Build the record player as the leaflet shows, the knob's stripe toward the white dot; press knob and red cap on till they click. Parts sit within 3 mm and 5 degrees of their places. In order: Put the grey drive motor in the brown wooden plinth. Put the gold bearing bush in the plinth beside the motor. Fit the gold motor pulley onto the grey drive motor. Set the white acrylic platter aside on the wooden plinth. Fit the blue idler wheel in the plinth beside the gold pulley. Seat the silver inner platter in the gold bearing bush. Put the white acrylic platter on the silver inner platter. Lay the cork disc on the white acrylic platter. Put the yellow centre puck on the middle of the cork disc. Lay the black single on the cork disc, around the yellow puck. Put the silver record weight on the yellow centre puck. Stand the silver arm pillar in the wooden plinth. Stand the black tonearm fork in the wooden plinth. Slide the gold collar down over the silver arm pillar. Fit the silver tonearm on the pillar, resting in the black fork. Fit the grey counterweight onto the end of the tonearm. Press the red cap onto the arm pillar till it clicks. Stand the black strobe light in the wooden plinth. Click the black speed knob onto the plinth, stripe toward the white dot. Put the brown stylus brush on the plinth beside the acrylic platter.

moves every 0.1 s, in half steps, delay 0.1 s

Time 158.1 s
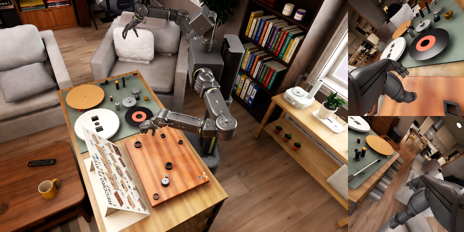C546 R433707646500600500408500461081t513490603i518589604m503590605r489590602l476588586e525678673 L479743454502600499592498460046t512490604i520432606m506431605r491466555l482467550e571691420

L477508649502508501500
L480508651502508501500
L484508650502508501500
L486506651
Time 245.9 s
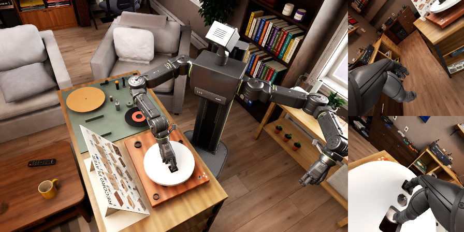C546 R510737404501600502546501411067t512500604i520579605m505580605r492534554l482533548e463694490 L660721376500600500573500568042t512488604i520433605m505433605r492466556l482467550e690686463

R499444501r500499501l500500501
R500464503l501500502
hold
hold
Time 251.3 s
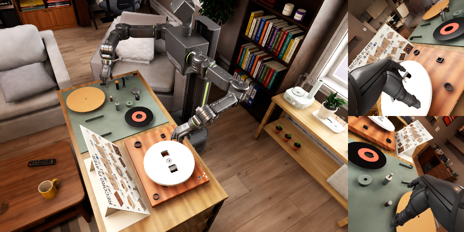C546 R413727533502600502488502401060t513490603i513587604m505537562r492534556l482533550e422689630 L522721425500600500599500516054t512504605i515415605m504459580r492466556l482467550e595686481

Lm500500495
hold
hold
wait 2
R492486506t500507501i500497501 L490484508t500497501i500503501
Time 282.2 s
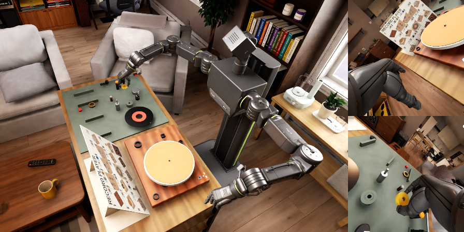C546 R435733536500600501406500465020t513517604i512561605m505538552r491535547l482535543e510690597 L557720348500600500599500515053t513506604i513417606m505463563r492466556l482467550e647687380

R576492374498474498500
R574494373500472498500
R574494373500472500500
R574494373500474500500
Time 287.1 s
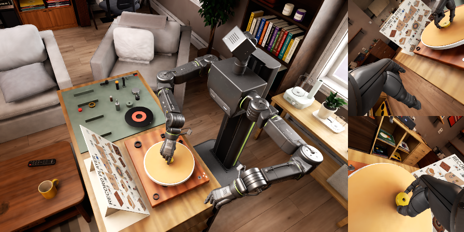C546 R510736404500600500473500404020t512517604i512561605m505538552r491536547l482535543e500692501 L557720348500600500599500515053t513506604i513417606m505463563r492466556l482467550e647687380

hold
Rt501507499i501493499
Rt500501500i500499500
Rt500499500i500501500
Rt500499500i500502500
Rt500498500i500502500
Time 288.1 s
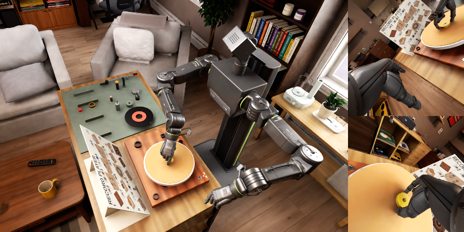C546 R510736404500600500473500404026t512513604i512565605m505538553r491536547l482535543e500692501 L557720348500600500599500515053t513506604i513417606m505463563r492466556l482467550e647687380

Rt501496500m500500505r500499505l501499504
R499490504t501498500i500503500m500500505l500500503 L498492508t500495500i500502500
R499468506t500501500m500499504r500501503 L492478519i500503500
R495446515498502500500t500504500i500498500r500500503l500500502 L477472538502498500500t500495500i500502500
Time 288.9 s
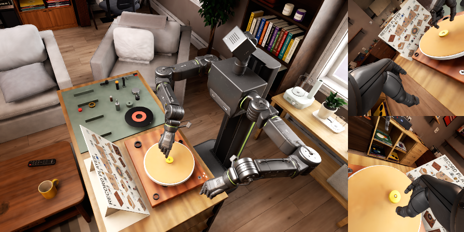C546 R507726410500600499468499405023t513515605i513564605m505537561r491534554l482533549e498688506 L550718358500600501599500517042t513498605i513423607m505463563r492466556l482467550e644688379

R438514628495532495500t500488500i500511500m500500502e459506620 L417520623506494501500i500492498m500500499r499500500e437510478
R435524633497532495500i500508500 L417522623506496501500t500499500i500497498m500501500e423516478
R435524635497532493500i500504500 L417518621506496501500i500499499m500500501e414512481
R435526635497532493500 L417518621505494503500i500500499e405510483
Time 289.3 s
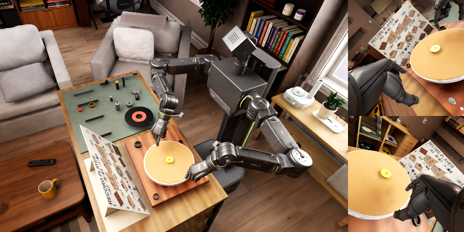C546 R498728427502600496454497411038t513504605i513574605m505537562r491534555l482533550e490688524 L538721375499600504598500520043t513497605i513420606m505464562r491466555l482467550e635689376

R435526635497532493500 L417520623505494503500i500498499r501500500
R435526635497532493500 L417520623505494503500i500497498
R435524635495532493500 L417520623505494503500i500494499
R435526635495532495500 L417520621505494503500i500493498m500500499r500500499l500500499
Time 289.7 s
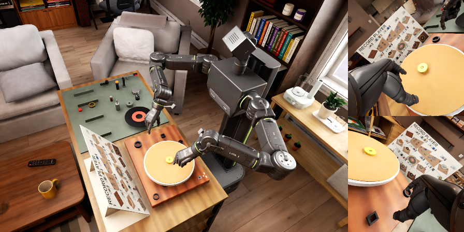C546 R486732451505600492437497422041t513503605i513575605m505537562r491534555l482533550e488691546 L522725397498600507597500523041t513497605i513423607m505463563r492466556l482467550e619691374

R435524635495532495500e528510629 L417520623505494503500i500496498r499500500l500501500
R437526635497532495500e534504622 L417520623505494503500i500500499e369512528
R437526635497532493500 L417520623506494501500i500500499e369494534
R437526633497532493500 L417520621505496503500i500498499e371484545
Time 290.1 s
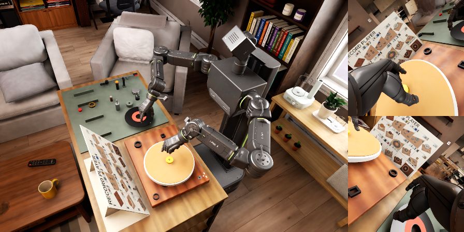C546 R475736472506599488425497434041t513503605i513575605m505537562r491534555l482533550e492693567 L508728417497599510596500527041t513497605i513422607m505463562r491466555l482468550e598693376

R435524633497532495500 L418520619505496503500i500497498r501500500e373474555
R435522631497532495500 L418520619505494503500i500496498e379486563
R437524631497532495500 L418520619505494503500t500499500i500493498e381486574
R440524628495532495500 L418520619505494503500r500500499l501499499e387486583
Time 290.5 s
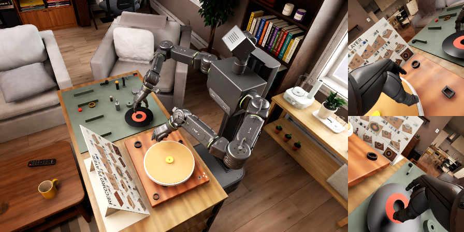C546 R465740494507599485414498449041t513503605i513575605m505537562r491534555l482533550e500693584 L494732436496599513596500530041t513496605i513423607m505463562r492466555l482468550e577690384

R445524615497530495500 L418520619505494503500m500500499e394488589
R456528595497526497500 L420520617505494503500
R471538565498516498500 L421520613507494504500l500500499
R483540537 L428528603507494504500
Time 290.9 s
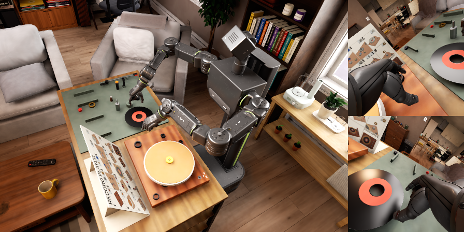C546 R456745512507598481407500464041t513503605i513575605m505537562r491534555l482533550e508693595 L481735456495599516595500533041t513496605i513420606m505463561r492466555l482467549e559689398

R495530515 L440542585
L457556562
L475564537e475534548
L490558518
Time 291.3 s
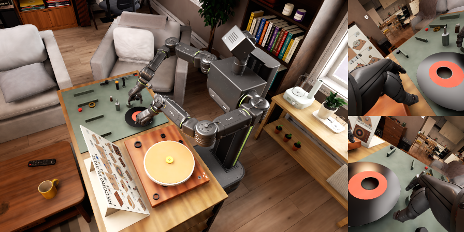C546 R454750515507598481406500465041t513503605i513575605m505537562r491534555l482533550e510693597 L471742470494598519594499535041t513496605i513420606m505463561r492466554l482467549e549694413

L497538503
hold
hold
R502498500
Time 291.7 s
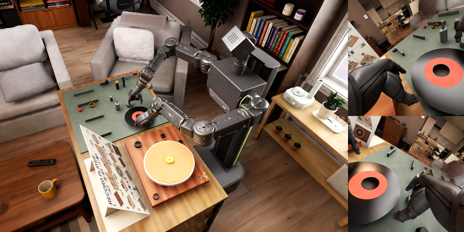C546 R454750515507598481406500465041t513503605i513575605m505537562r491534555l482533550e510694597 L470749471493598519594500535041t513496605i513420606m505463561r492466554l482467549e547697416

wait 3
R502498498
R505498495 L505500495
hold
hold
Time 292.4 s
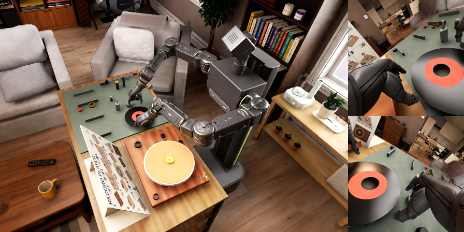C546 R454750515507598481406500465041t513503605i513575605m505537562r491534555l482533550e510694597 L470749471493598519594500535041t513496605i513420606m505463561r492466554l482467549e547697416

hold
L502498498
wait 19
R500512498 L504514499
R498524498 L504528499
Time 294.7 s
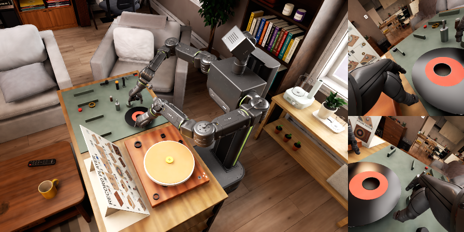C546 R454750515507598481406500465041t513503605i513575605m505537562r491534555l482533550e510694597 L470749471493598519594500535041t513496605i513420606m505463561r492466554l482467549e548697415

R498534498 L504540499
R501534496 L504538501
R504524493 L501528504
R506512491 L500514508
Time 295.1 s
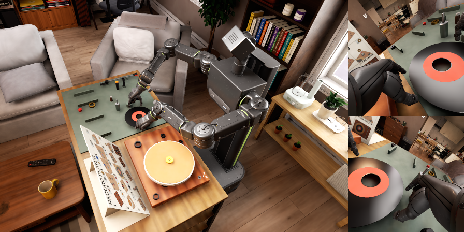C546 R454755514507598481406500465041t513503605i513575605m505537562r491534555l482533550e509695596 L470755471493598519594500535041t513496605i513420606m505463561r492466554l482467549e548700416

R507502487 L499504512
R507500487 L499500514500500500500
R507498489
hold
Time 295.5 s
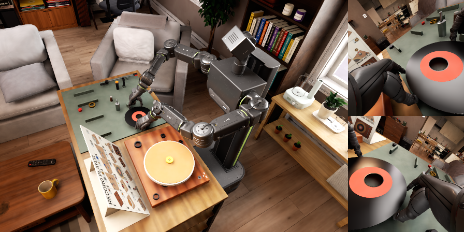C546 R454756513507598481406500465041t513503605i513575605m505537562r491534555l482533550e508696595 L470756472493598519594500535041t513496605i513420606m505463561r492466554l482467549e547702417

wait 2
Rt501501500 Li500497499
hold
R503486497t502501500 L502484500
R503464497i501499500 L502462500e496478501
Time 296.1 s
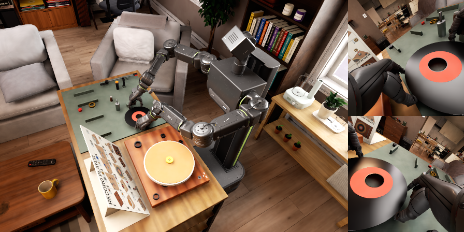C546 R455756512507598481406500465041t511503604i512576605m505537562r491534555l482533550e508696594 L469756473493598519594500535042t511496604i513420606m505463561r492466554l482467549e547702418

R509436490 L506436491e501462488
R516414475 L515414479e506448475
R527410455 L528412457500498500500
R538422431502498500500t503500500 L539422435
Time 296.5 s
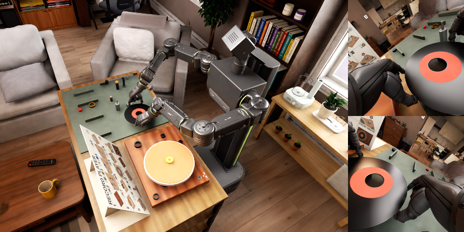C546 R456747510507598481406500466041t512503604i512576605m505537562r491534555l482533550e508694595 L470746471493598519594500535042t510496604i512420606m505463561r492466554l482467549e547697416

R547440412502496500500 L549442419
R553462401e453492438 L556462406500498498500
R556474396500496500500 L559474401500496498500
R557482394 L562482399
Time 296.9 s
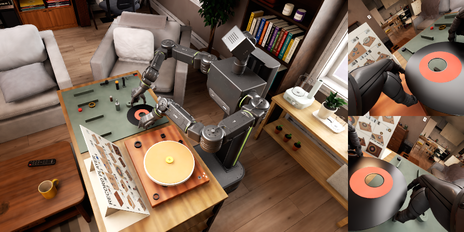C546 R461738499507598482407500465041t512503604i512576605m505537562r491534555l482533550e503693588 L476738460492598519593500536042t510496604i512420606m505463561r492466554l482467549e554692404

R559484392500496500500i501499501 L562484399500496500500e579488422
R559486392 L562486397e582488428
R559486392498496500500t503501500 L562486397500496500500e587486432
R559486392498496500500e462478395 L564486398
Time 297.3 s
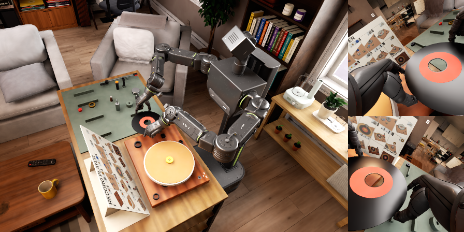C546 R471736480507598482407500463041t512503604i512576606m505537562r491534555l482533550e495693575 L487735441492598519592501538042t510496604i512420606m505463561r492466554l482467549e566690391

R557486392498492500500t501502501i501500500e467460392 L566488400500494498500
R553486391500488502500m500500499r500500499l500500499e474452389 L568488400500490498500e561494465
R550486388500486502500e482448391 L569488403500486498500
R548486390500484502500t501501500e489462387 L571488403500484500500
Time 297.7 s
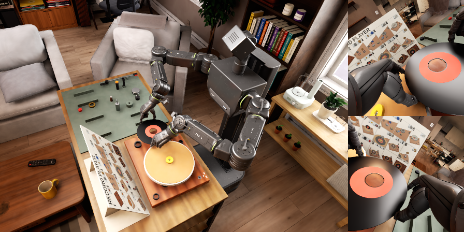C546 R480734463508598482409500459041t511503605i512577606m505537562r491534555l482533550e489688559 L497733425492598518591500542042t510496604i512420606m505463561r492466554l482467549e581688382

R548486390500482500500e496472390 L571488403500482500500
R550484388500482500500 L571486403500482500500e596492475
R549486390500482500500 L571486405500482500500
R549486390498482500500 L571486405500482500500
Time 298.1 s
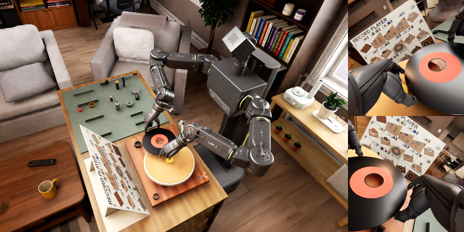C546 R487732445510598484413501450041t511504605i512577606m505537562r491534555l482533549e488683541 L508732409489598518586500550042t510497604i512420606m505463561r492466554l482467549e597688376

R547488392498482500500 L570488407500482500500
R547490392498482502500 L569490411500482498500
R539504408498484502500 L558502425500484498500
R529522437 L541522448
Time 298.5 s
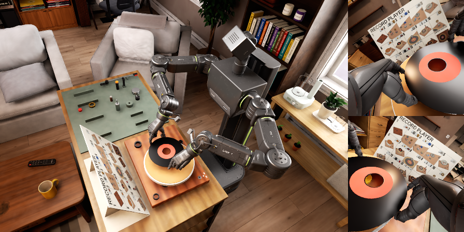C546 R494730427511598485419501442041t511504605i513577606m505537562r491534555l482533549e490682524 L519730394488598517581500559042t510496604i512420606m505463561r492466554l482467549e613688374

R518530465 L523530470
hold
R505512497 L504510499
hold
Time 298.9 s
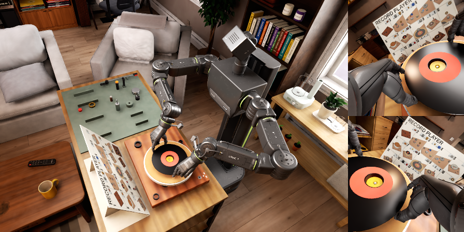C546 R497734421512598485421500439041t511504605i513577606m505537562r491534555l482533549e493685516 L523734388488598516579500561042t510497604i512420606m505463561r492466554l482467549e620689374

hold
hold
R499502506 L497502505
R496504507 L496504507
R496506507 L496508509
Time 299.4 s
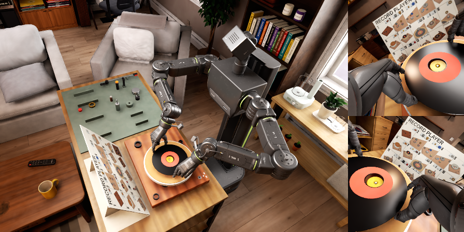C546 R497735420512598485421500439041t511504605i513577606m505537562r491534555l482533549e493686516 L523734388488598516579500562042t510497604i512420606m505463561r492466554l482467549e620689374

R497508505 L498508508
L499506506
hold
hold
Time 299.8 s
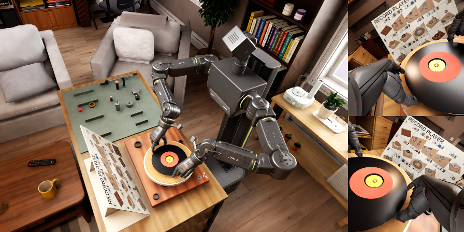C546 R497736421512598484421500439041t511503605i513577606m505537562r491534555l482533549e493686517 L523736388488598516579500561042t510496604i512420606m505463561r492466554l482467549e620690374

R501502504
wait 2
R499502506t502500500i500501500m500500499 L502498500t502500500
R496500509t502496500i500503500m500499500 L505498497t502504501l500500501
R493500513t502492500i500506500m500500501r500500501l501500501 L508498494t502508500i500496499m500500501r500500501
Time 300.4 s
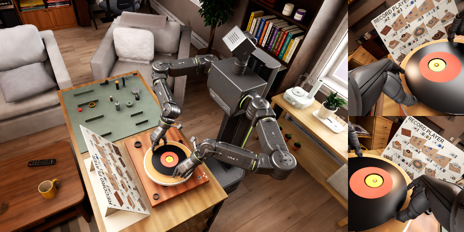C546 R497736421512598484421500439041t511503604i512578606m505537561r491534555l482533549e493686517 L523736388488598516579500561042t511497604i512420606m505463561r492466554l482467549e620690374

R491500514t501491500i500506500 L510498492t501508500
R491500514500500500500t500493500e498492508 L510498492i500496499m500500501
R493496513e498492510 L508498494e510496502
R496480509 L507498495
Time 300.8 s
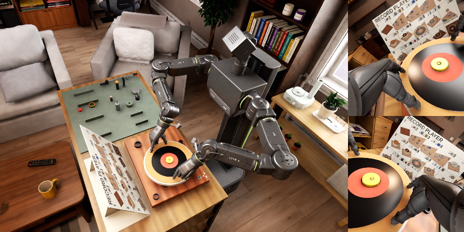C546 R495736423512598485421500439054t513494605i512584605m505537562r492534555l482533550e492686518 L524736387488598516579499561052t512505605i512417606m505463562r492467555l482467550e621690374

R498462508 Lt501500500
R499452504t500501500
R499450504
R500464502
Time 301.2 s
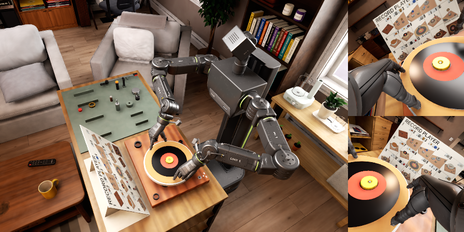C546 R495732424512598484421500439055t513493604i512584605m505537562r492534556l482533550e492684520 L524736386488598516579500561053t513506605i513416605m505463562r492467555l482467550e622689374

hold
R502492502
hold
hold
